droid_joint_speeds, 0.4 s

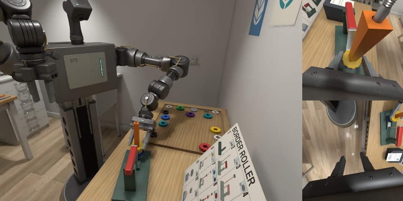R joints 150 40 -118 135 -67 40 -130, 360 -260 1153, 0 0 -100, 74 67 0, 45. L joints 86 29 -109 113 -24 -22 -85, 521 9 907, 32 -65 -68, -90 -44 0, 56. Torso joints 725. Camera 992 -359 1377, -66 63 -40, 69 73 1

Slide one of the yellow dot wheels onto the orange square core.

[0.00, 0.00, 0.00, 0.00, 0.00, 0.00, 0.00, 0.59, -0.03, 0.00, -0.01, -0.02, 0.02, 0.00, -0.04, 0.58, 0.000]
